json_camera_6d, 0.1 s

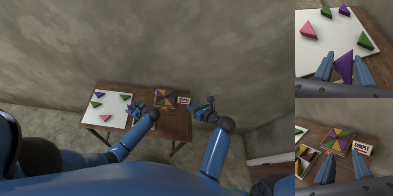R 257 44 752, -35 -32 88, 91 -36 23, 38. L -115 70 860, -66 -9 74, 58 -69 44, 43. Base. Camera 855, 0 -53 -85
{"right": {"position": [0.257, 0.044, 0.752], "rotation": [-0.240, -0.878, -0.414, 0.907, -0.355, 0.227], "gripper": 0.038}, "left": {"position": [-0.115, 0.070, 0.860], "rotation": [-0.473, -0.719, -0.508, 0.579, -0.689, 0.436], "gripper": 0.043}, "base": [0.000, 0.000, 0.000]}

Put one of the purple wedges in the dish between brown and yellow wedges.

{"right": {"position": [0.257, 0.044, 0.752], "rotation": [-0.240, -0.878, -0.414, 0.907, -0.355, 0.227], "gripper": 0.038}, "left": {"position": [-0.075, 0.086, 0.849], "rotation": [-0.418, -0.776, -0.472, 0.696, -0.607, 0.382], "gripper": 0.041}, "base": [0.000, 0.000, 0.000]}
